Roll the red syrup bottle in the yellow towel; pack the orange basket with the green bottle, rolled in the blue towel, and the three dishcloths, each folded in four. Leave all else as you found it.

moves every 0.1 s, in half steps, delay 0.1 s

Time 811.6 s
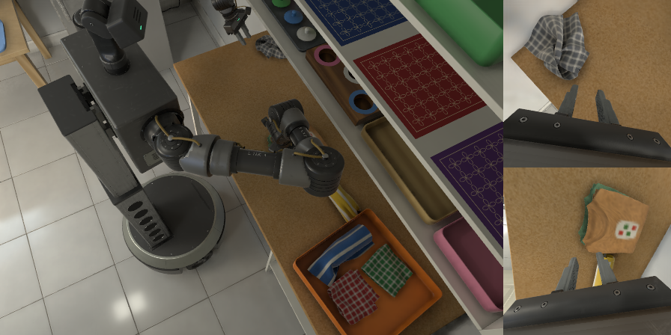C564 R532797415518597514563477575034e546708358 L499813562547587484453509412034e411723564

R452506597515530506500 L509502502498496499500
R451508595518530506500e499508604 L506504502498496499500
R451508595518530506500 L509502502497498498500
R453510595517532508500 L509506502496498499500
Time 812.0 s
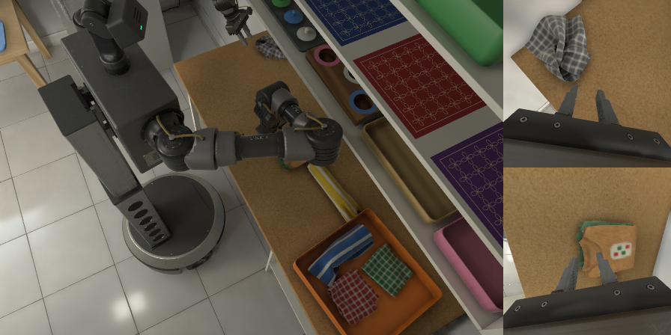C564 R523798434518596521578473557034e547710380 L501814562548587485456509411034e412724564

R455510596517532508500 L509506502
R458508599517530508500 L509504502498496499500
R459508597517528508500 L509504502498496499500
R461508598517528508500e472516584 L507504500497496498500
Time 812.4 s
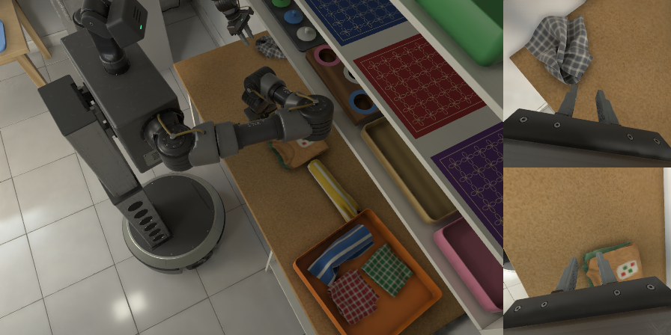C564 R514800454518594528589473536034e543714399 L503815562549586483457507410034e414726563

R463508600517526510500e472516574 L509504502
R467508600517524510500 L510506500497498500500
R471508598514524511500 L510506500497498500500
R475508594514522511500 L513502500497496498500
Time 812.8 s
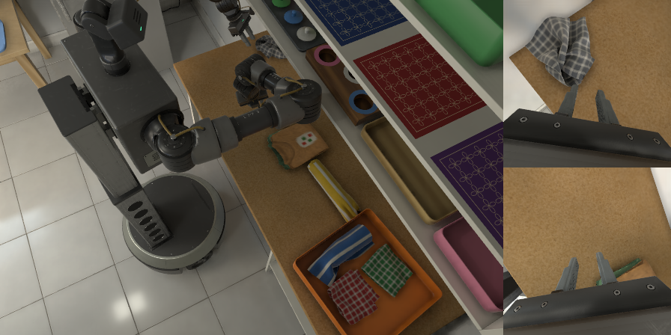C564 R507802472517592534595475518034e538717410 L504816563549585483459506409034e415727562

R477510583514520508500 L507504500
R483506565511516506500 L504502501498498499500
R490504547508512503500 L504502501
R495502524505506504500
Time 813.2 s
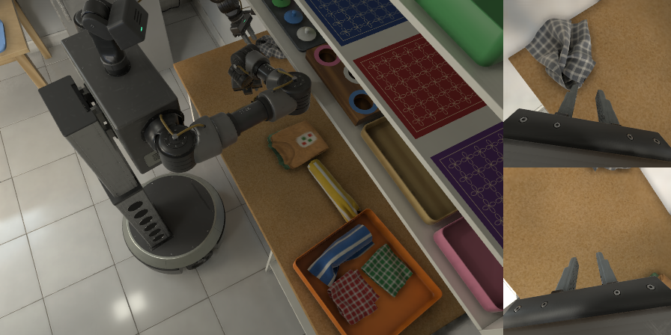C564 R502804490517590540598481502034e531722422 L506816563551584482461504408034e416729562

hold
hold
hold
R500500500
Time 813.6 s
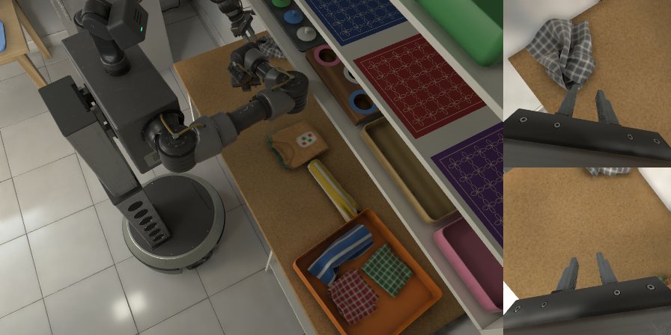C564 R502804492517590541598482500034e531723422 L506817563550584482461504408034e416729562

hold
hold
L500500500
L500500500
hold
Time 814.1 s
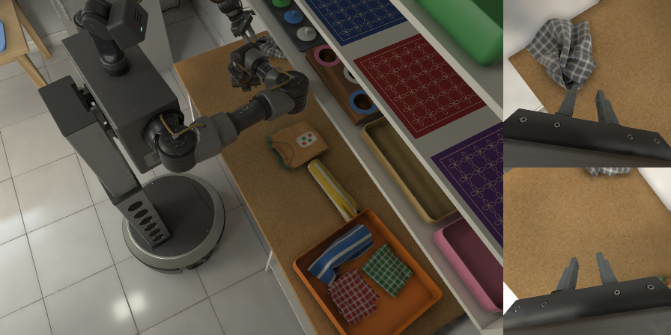C564 R502804492517590541598482500034e531723422 L506817563551584482461504408034e416729562

L500500500
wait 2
L501500498500494500500
L502500497500488500500
L504500495500480500500
L506498492498476499500
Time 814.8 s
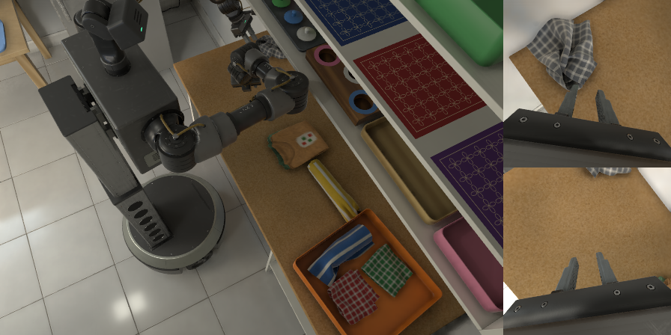C564 R502804492517590541598482500034e531723422 L506817563551584484464504407034e416729562

L506498489498470499500
L507500488497466500500
L509500484500464500500
L509500484500464500500
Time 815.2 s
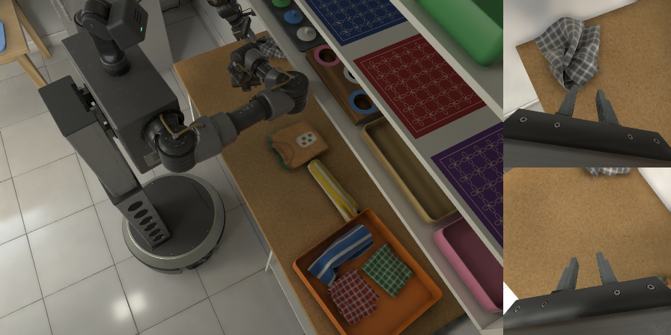C564 R502804492517590541598482500034e531723422 L507817561554584494483503401034e414731562

L509500484498464499500
L511500486498464499500e513506492
L516504485500464497500e521508488
L522508487501462496500e530514483
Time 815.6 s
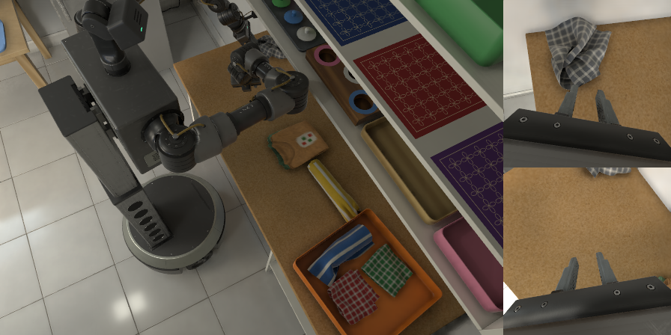C564 R502804492517590541598482500034e531723422 L509817558554584507509502400034e416733561

L528514489499464494500e537522478
L534514491499464494500
L536516492500468497500
L533516492500472497500
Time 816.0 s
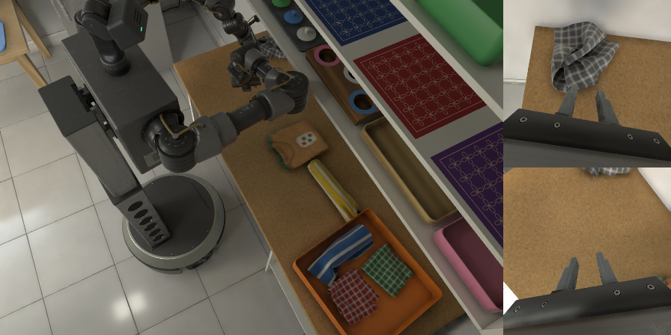C564 R502804492517590541598482500034e531723422 L516820556553582521537501407034e425738555

L529512494500478497500
L519510494500484497500
L510506497501490498500
hold
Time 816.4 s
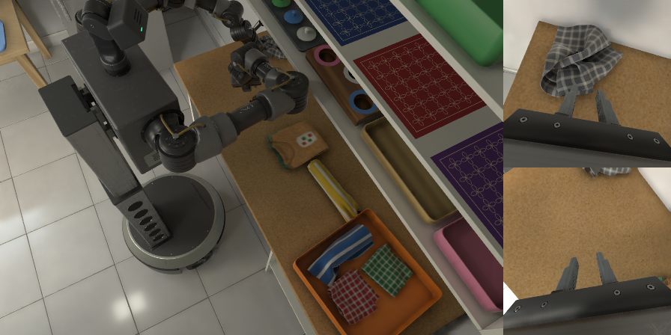C564 R502804492517590541598482500034e531723422 L521822555551582528549500413034e430740551

hold
hold
L506500499502500501500
L510500500503500502494
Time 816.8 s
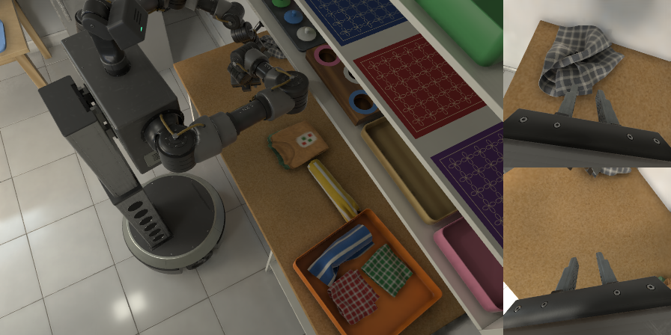C564 R502804492517590541598482500034e531723422 L521822555550581530550500414034e430741551

L516504499505498504500
L516508502508498503493
L513514502508498503500
L509518502
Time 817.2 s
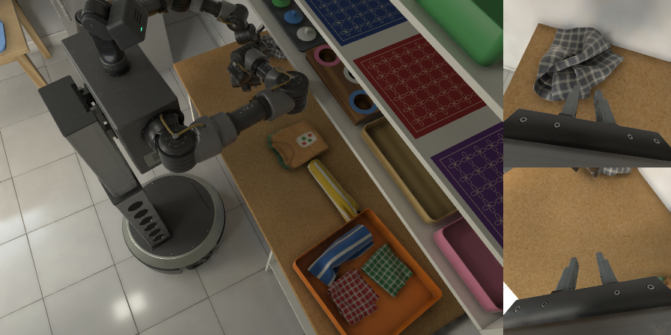C564 R502804492517590541598482500034e531723422 L525824555548581534551505414027e435742547

L504520501
L502518501
hold
hold
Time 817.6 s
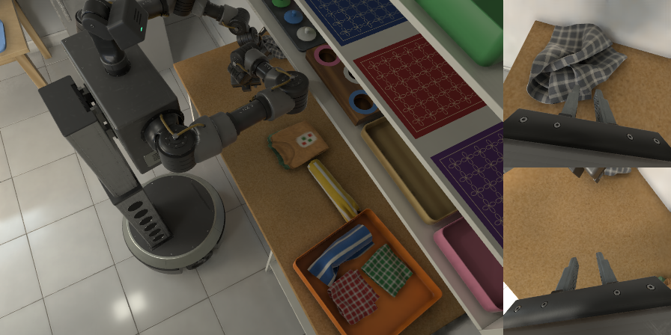C564 R502804492517590541598482500034e531723422 L525827555548581534552506414027e436744545

hold
L500500500
L500504500
L500508500502498501500
L500508503
L502506501500500500495
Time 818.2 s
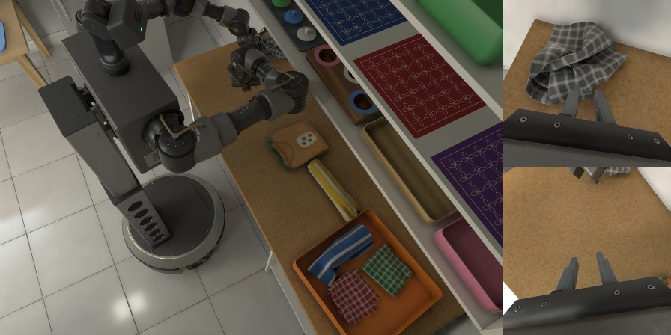C564 R502804492517590541598482500034e531723422 L525828555547581535552507415027e437744544

L502504501
L502506501
hold
L503508500500500500495
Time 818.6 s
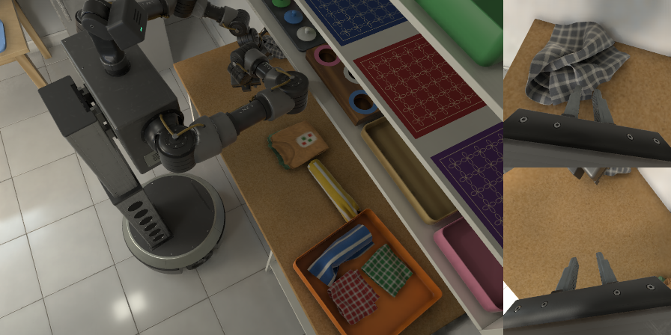C564 R502804492517590541598482500034e531723422 L525828556547581535552506415022e437745544

hold
L501506498
hold
L502508501499500502495
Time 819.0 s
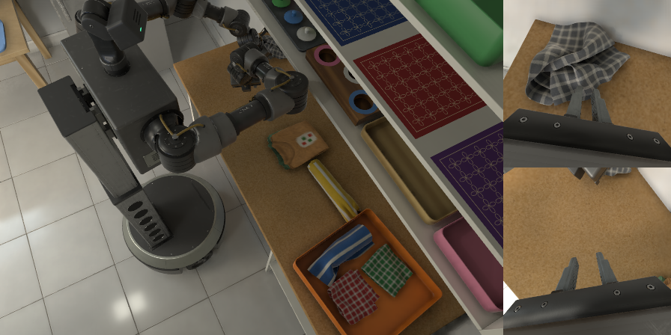C564 R502804492517590541598482500034e531723422 L526828556547581535552507415017e437745544

hold
L500506500499500502494
R502500501 L501506498500500500494
L501508498498500499495
